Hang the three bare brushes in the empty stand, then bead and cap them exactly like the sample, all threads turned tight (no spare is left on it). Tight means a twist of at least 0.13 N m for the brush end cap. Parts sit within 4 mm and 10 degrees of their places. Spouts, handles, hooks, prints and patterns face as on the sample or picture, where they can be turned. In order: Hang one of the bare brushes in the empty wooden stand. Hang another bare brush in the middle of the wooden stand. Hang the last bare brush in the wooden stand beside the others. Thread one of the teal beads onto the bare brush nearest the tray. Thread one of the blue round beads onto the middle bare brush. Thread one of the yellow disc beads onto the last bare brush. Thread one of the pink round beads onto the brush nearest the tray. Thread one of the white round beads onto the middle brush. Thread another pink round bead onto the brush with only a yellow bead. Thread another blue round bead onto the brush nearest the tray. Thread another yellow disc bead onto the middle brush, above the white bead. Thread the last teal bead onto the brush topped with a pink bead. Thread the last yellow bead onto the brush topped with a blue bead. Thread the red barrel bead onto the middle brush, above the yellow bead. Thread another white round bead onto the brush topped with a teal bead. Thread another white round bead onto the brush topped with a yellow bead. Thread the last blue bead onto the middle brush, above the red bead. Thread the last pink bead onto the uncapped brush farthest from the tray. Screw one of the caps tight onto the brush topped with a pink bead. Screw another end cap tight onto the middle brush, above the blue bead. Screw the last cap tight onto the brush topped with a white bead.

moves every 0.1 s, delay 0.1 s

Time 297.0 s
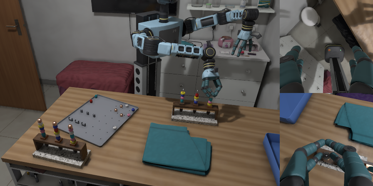C531 R594658505506576435400500491000t519491630i519504630m481516631r481484631e515609550 L656630585500600500422500438112t519566631i519434631m481434631r481566631e646595658

R499499501500499500500t500498500i500502500m500497499r500504499
Rt500491501i500512501m500502500r500499500
Rt500486501i500518501m500505500r500495500
Ri500517501m500505500r500494500
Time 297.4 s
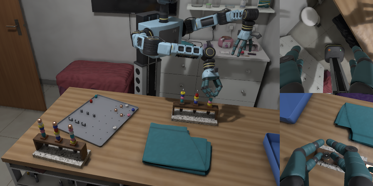C531 R594658505507576435400500490014t519483631i519513631m481518631r481483631e515609550 L656630585500600500422500438112t519566631i519434631m481434631r481566631e646595658

R499499502i500510500
R499498508t500498500r500498500
R498497517
R495495533500501500500t500501500i500500499
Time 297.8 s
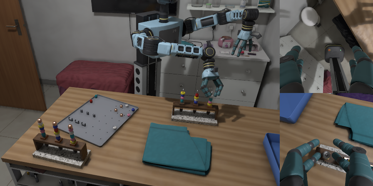C531 R594658507507576435401500490030t519477631i519523631m481521631r481479631e514608550 L656630585500600500422500438112t519566631i519434631m481434631r481566631e646595658

R489493546500503500500i500499500
R471494550502507499500
R451495547505511498500t500501500i500499500
R432497537506514498500e452494495
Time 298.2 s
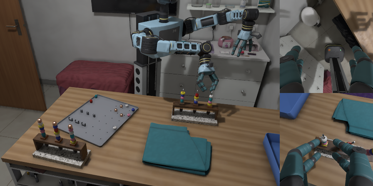C531 R590657519505576435400501494028t519478631i519522631m481522631r481479631e512607549 L656630585500600500422500438112t519566631i519434631m481434631r481566631e646595658

R420499528507516498500
R413502521507517499500
R411505518507518499500
R410509515507518499500
